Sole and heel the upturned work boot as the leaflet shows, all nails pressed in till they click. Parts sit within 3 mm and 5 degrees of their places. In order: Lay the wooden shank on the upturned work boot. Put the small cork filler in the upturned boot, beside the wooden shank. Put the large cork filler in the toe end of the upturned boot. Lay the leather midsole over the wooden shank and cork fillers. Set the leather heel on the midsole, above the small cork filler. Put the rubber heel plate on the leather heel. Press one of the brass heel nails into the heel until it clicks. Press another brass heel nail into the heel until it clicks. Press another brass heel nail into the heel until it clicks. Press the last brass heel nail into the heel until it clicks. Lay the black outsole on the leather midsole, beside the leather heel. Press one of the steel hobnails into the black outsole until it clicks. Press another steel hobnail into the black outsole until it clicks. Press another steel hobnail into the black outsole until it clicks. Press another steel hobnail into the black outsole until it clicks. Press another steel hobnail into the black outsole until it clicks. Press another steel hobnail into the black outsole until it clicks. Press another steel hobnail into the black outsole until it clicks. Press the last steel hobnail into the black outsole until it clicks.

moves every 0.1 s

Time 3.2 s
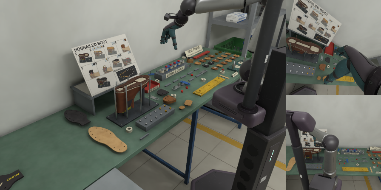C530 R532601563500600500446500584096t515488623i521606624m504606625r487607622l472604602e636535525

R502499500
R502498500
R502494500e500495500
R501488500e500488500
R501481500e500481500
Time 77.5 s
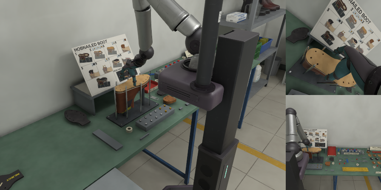C530 R476654560495600504426494567085t515497625i524597626m506597625r490540564l479539559e496520520

Rr500500502
hold
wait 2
Rm500499500
Rt500498500i498503500m499486498
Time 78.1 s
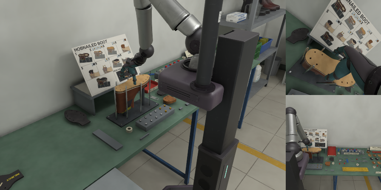C530 R476652560495600504426494567085t515497625i524597626m506597625r490540566l479539560e497518519

Rt500495499i495506499m498460482
Rt500493499i493507498m499454464
Rt500493498i494505498m501467455
Rt500496499
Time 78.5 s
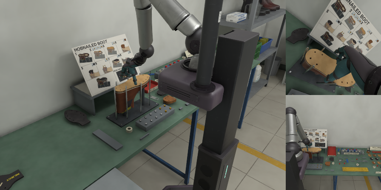C530 R476652560495600504426494567071t515490623i517605624m505547589r490540566l479539560e497518519

hold
Rm500499496
hold
hold
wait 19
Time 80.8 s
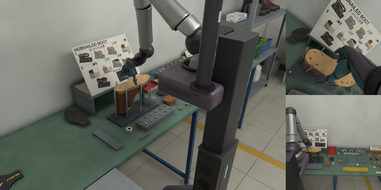C530 R476652560495600504426494567072t515488623i515606624m506543575r490540566l479539560e497518519

R513499506499501500500t500510502i500490502
R527499514
R544499523499502500500t500504501i500495501
R555500530499502500500t500506501i500494501m501500498l500500499e524501536
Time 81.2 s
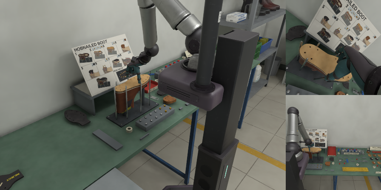C530 R485652565496600503427495568059t515496625i515597626m506543575r490540566l479539560e501518524

R561500533499502499500t500502500i500499500m501500500l500499500
R563500533499502499500t500505501i500494501m500500499l500500499
R561500531499502499500t500511501i500488501m500500497r500500497l501500497
R556500528499502499500t500501500i500498500m499500500r499500500l501500500
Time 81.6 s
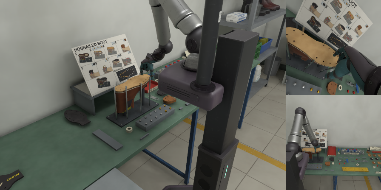C530 R505652577497600502428496570045t515505626i515586627m506543572r490540564l479539558e511518537

R544500522t500505500i500496500m500500499r500500499l500500499
R534501517t500493499i500510499m500500502r500500502l500500502
R532506517500502500500t500494499e513511519
R538515519500502499500
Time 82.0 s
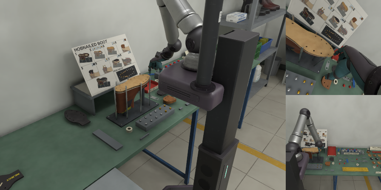C530 R517654583497600502429497571055t515499625i515595626m506543574r490540566l479539560e518520545

R540531521500502499500
R537546520499502499500
R532558517499502499500
R529563515499503499500
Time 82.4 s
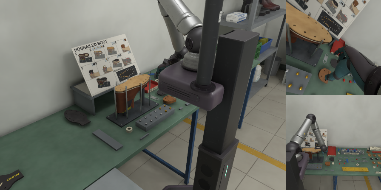C530 R529669590499600500431499572056t515498625i515596626m506543574r490540566l479539560e522534557

R527563513
R525560512500503499500e510563527
R521550509
R515537506
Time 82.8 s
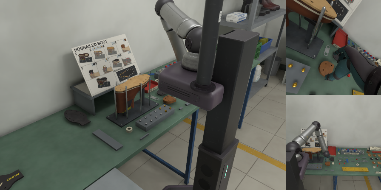C530 R537688595500600500433500574056t515498625i515596626m506543574r490540566l479539560e525554567

R509521503
hold
hold
hold
hold
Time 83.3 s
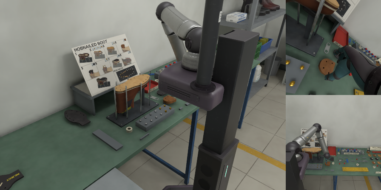C530 R538692595500600500433500574056t515498625i515596626m506543574r490540566l479539560e526560569

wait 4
R499500499
hold
hold
hold
R500508499
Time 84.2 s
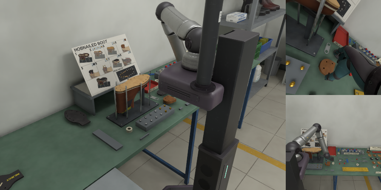C530 R538692595500600500433500574056t515498625i515596626m506543574r490540566l479539560e526560569

R500517499500501500500
R500527499
R499530499
R499527499
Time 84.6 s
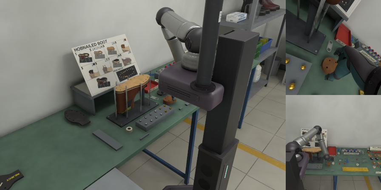C530 R538701595500600500434500575056t515498625i515596626m506543574r490540566l479539560e527567570

R500521499
R501513499
R501508499
R500503499
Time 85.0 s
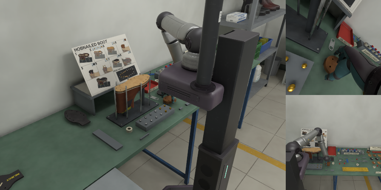C530 R538705595500600500434500575056t515498625i515596626m506543574r490540566l479539560e527572571

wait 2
Rt500503500i500497500
hold
Rt500503500i500497500
Rt500503500i500497500
hold
Rt500503500i500497500
Ri500497500
Rt500503500
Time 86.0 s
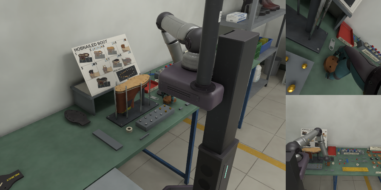C530 R537706595500600500434500575045t515505625i516588626m506543574r490540566l479539560e527572571

Ri500497500
Rt500503500
Ri500497500
Rt500503500i500496500
Rt500515499i500485499m500500498r500500498l500500498
Rt501526497i501475497m500500497r500500497
R501492499t502528496i502473496m500500497r500500497l501500497
R500478499t502530495i503470495m500500497r500500497
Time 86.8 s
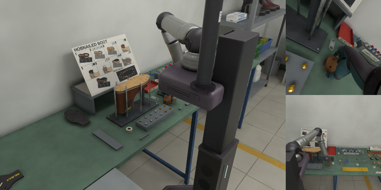C530 R537705595500600500434500575041t515509625i515585625m506543571r490540563l479539557e527572571

R498460498i503469495m500500497r500500497l501501497
R495444496500499500500m500500497r500500497e491448490
R491434493m500500497r500500497l500500498e489438484
R488430491500498500500m500500497r500501497l500500498e488433478
